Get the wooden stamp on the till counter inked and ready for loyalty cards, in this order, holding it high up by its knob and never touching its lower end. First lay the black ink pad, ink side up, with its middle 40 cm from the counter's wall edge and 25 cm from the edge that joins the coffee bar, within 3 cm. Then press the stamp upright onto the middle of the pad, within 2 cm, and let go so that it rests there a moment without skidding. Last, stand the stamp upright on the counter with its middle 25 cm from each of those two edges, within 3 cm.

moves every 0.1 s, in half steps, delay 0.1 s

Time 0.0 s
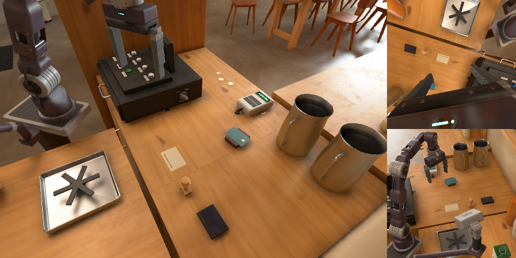C547 R466574375501600497414502551110e406517395

hold
R505506494498496499500
R513514483497488500500
R527530465494482501500
R542544449492476501500
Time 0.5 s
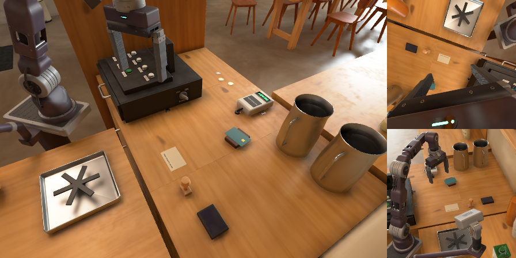C547 R468576373501600496411503546110e407517395

R553554434490474500500
R559562427490470500500
R562566422487468500500
R565568421487466500500
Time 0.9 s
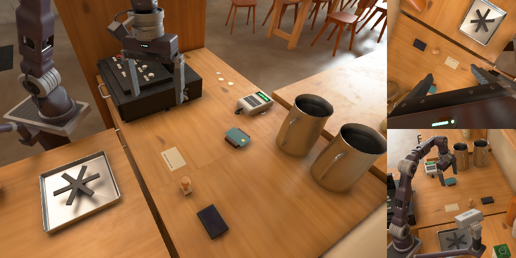C547 R478587360501599490404504528110e418522391

R565566421486466499500
R566568420487464497478
R568568418487462497500
R566568420486462499500
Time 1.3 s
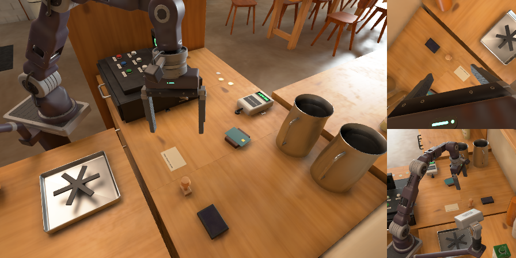C547 R491601344504598483400505504110e430531384

R565572421486462499500
R563574425487464497500
R559576427487466497500
R556582430488468499500
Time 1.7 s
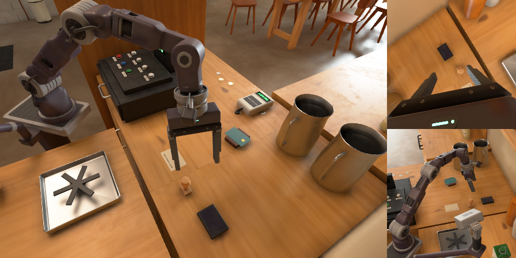C547 R503615329509597477402503479088e441544375

R549582439488468499500
R540580450488470499500
R528566463490474497500
R519554475491478498500
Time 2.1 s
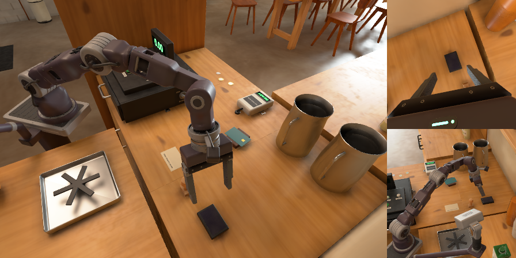C547 R512631318513595472409501459088e448559368

R511532486494484498500
hold
R501502498
hold
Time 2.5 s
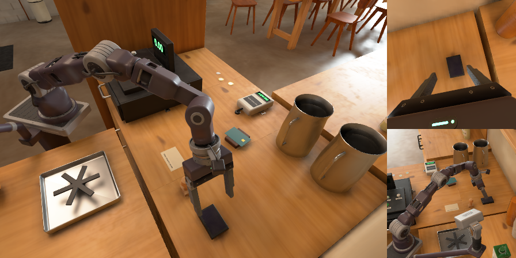C547 R514637315517594471413500450088e449562366

hold
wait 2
R496510492
R494520485
R494536478
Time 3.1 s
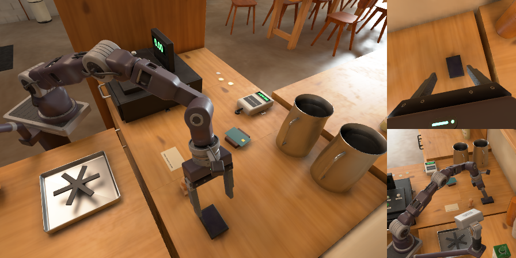C547 R513638314517594471413500451088e449562366

R497546478500502500486
R503546480
R505540484
R506532489
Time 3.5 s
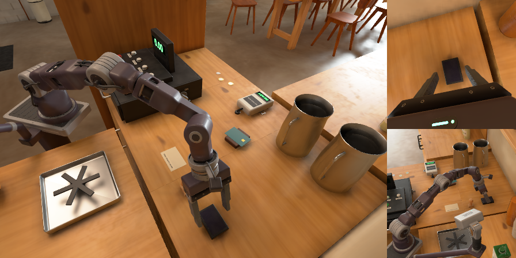C547 R513646310517594471413500451074e450568363

R505522494
R502512497
R501504498
hold
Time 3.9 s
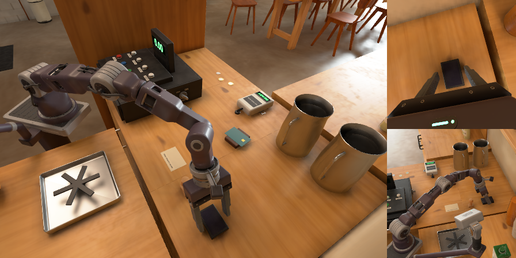C547 R514650309517594470413500451074e451572361

R502500501500500500470
hold
R500500500
hold
hold
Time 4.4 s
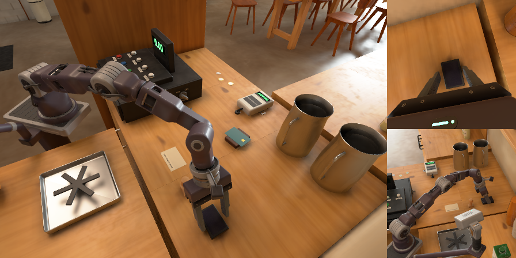C547 R514650309517594470413500451055e451573362

hold
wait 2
R502484501
R504468508500498500500
R515454527500492500500
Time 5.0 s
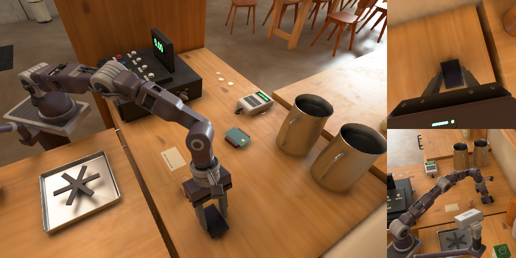C547 R514648309517594470413500451055e451572362

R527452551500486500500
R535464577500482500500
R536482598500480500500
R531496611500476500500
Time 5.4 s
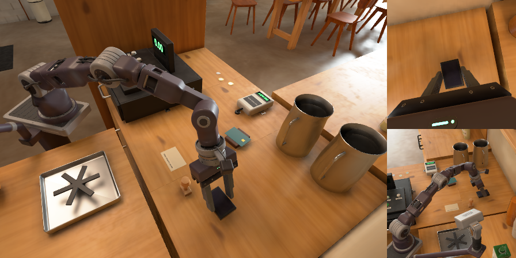C547 R519641320519594472418500443055e451566366

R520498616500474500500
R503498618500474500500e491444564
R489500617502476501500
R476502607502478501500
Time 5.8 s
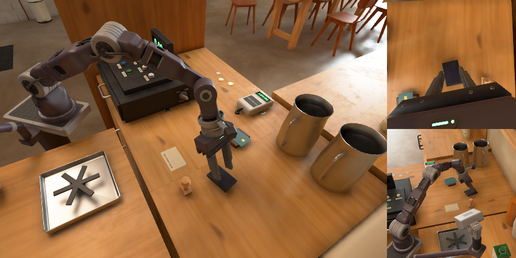C547 R522640344524594475429500430044e451557378

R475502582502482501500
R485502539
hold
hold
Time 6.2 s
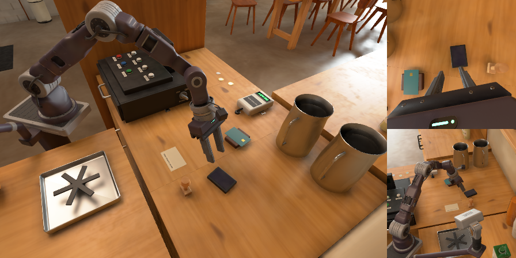C547 R518641357526594477436500423044e447548387

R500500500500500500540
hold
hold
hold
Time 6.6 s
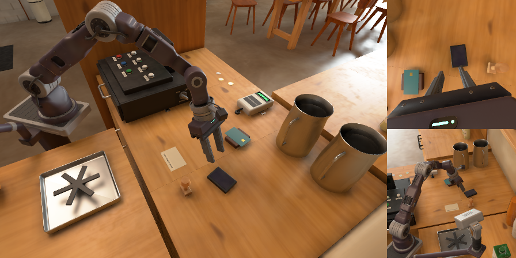C547 R518641357526594478436500423044e447548387

hold
hold
hold
R503502487500504500500
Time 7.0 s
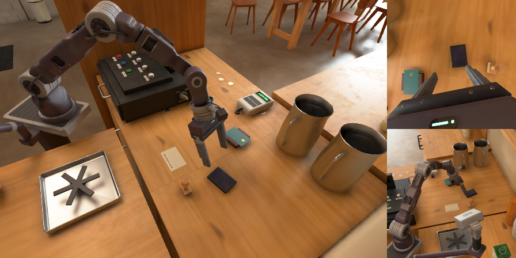C547 R518641357526594478436500423084e447548387

R506504469502510501500
R511516453502512501500
R514528443502514501500
R515540451500510500500
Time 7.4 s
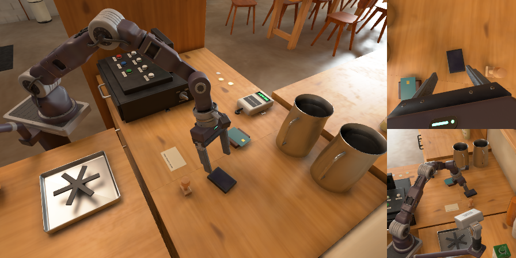C547 R520643350524594477431500427084e449552384

R516546467500506500500
R512540484
R507530490
R504518495
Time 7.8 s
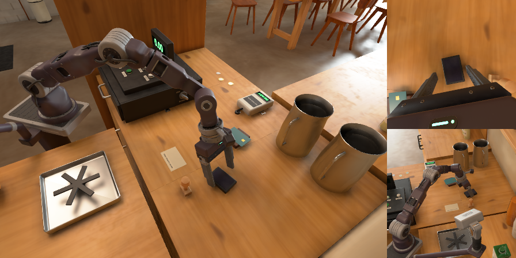C547 R522651344523594476429500430084e453561379

hold
hold
R502500501500500500460
hold
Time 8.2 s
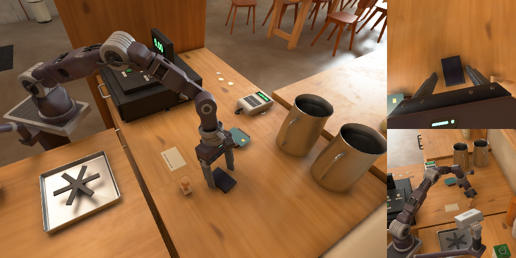C547 R523652344523594476429500430084e454562379

R500500500
hold
hold
hold
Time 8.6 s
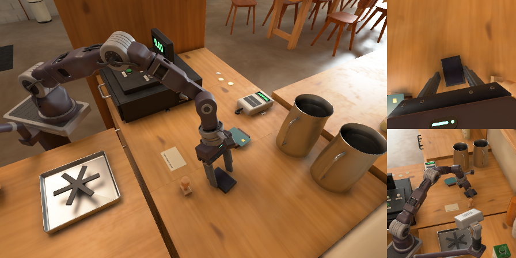C547 R523652344523594476429500430057e454563379

hold
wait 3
R500484500500498500500
R498468506500494500500
R488452526500484500500
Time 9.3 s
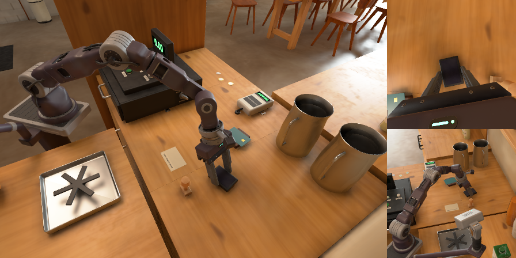C547 R523650344523594476429500429055e454562379

R477450550500476500500
R466464574500470500500
R459488587500466500500
R461510584502466501500
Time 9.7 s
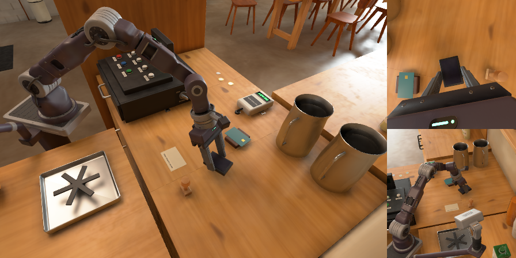C547 R518643355528594480442500418055e448550382

R468524569502470501500
R479536544502478501500
R489542521502486501500
R498536506
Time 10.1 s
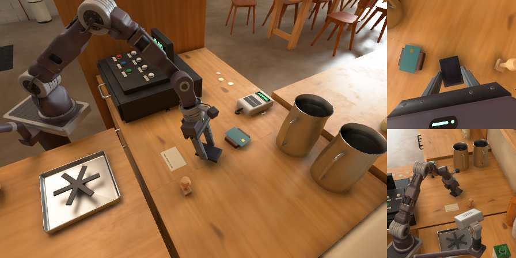C547 R512648366531594486458500409055e444544388

R499526502500498500500
R500512500
hold
hold
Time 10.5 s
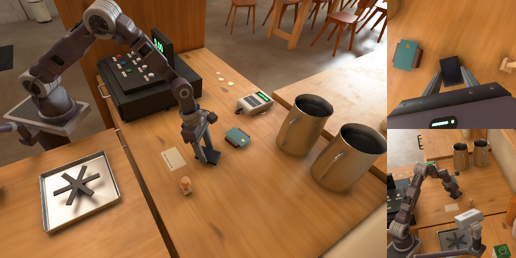C547 R512652367531594486460500408055e447547388

R500500500500500500519
hold
hold
hold
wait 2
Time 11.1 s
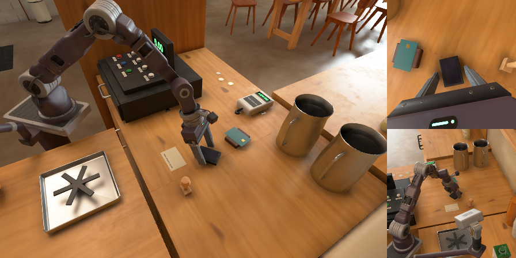C547 R512652367531594486460500408074e447547388

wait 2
R496488502
R490470503
R482448504
R476432502500502500500
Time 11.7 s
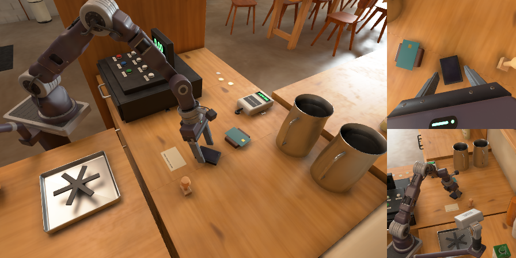C547 R511648367531594486460500408074e445545388

R464422485500504500500
R454422465500506500500e441446485
R449438438500506500500e445456470
R448458417500506500500e454472458
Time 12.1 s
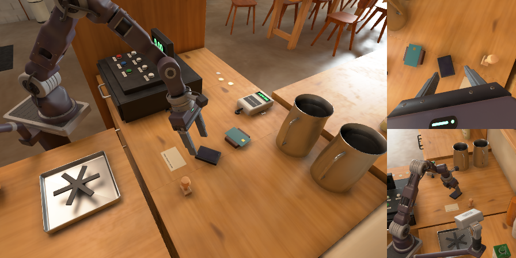C547 R503634363531594485457500410074e435535386

R452478405500506500500
R453486404500506500500
R461496412499506502500
R470504427499506502500
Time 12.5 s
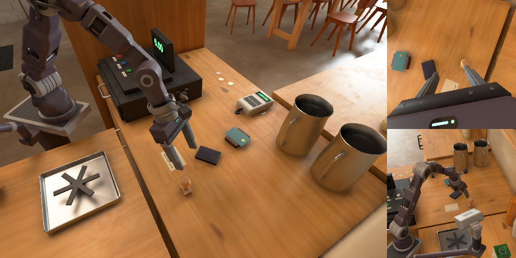C547 R494629345531594485454501411074e427530377

R485516451500506500500
R496522469
R501518486
hold
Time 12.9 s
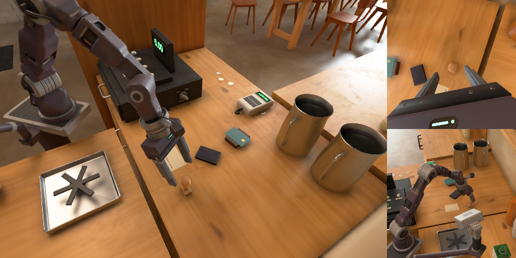C547 R491632335530594484451501413074e426532370

hold
hold
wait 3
R505516496
R510534493500502500478
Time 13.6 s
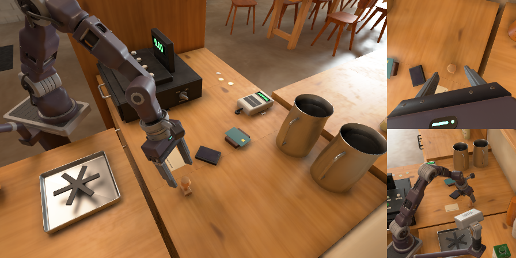C547 R491633335530594483451500413074e426532370

R513546490
R514546491
R512540491
R509530494
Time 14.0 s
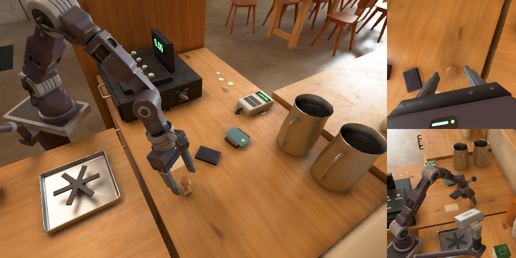C547 R494641333530594483451500413062e431537368

hold
R503504500
R500500500
R500500500500500500466
hold
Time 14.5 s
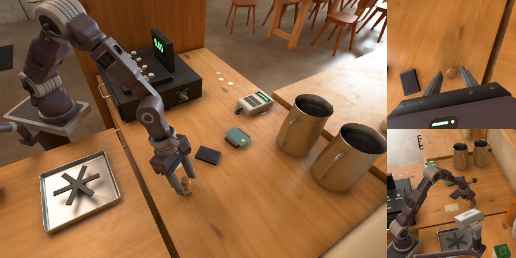C547 R495644333530594483450500413052e434540368

hold
hold
hold
hold
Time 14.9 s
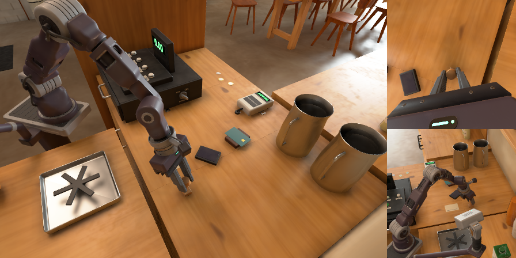C547 R495644333530594483450500413028e434540368

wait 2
R500484500500498500500
R502468504500496500500
R511448519500492500500
R522442537500486500500
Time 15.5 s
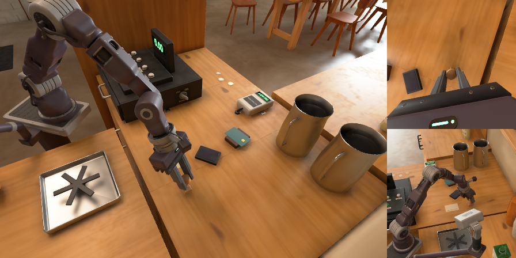C547 R495640333530594484452500412028e432538367

R537454564500482500500
R550474586500480500500e515496539
R557490597500478500500
R556498595500478500500
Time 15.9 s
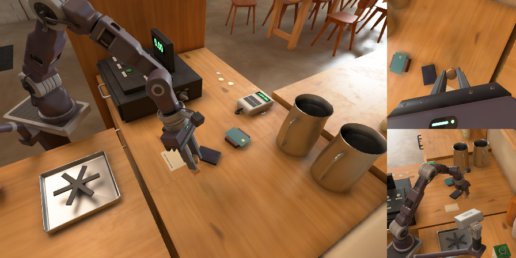C547 R503632347532594487463500407028e431535372

R550504586500480500500
R543508576501484498500
R532520554501490498500
R520530533501494498500
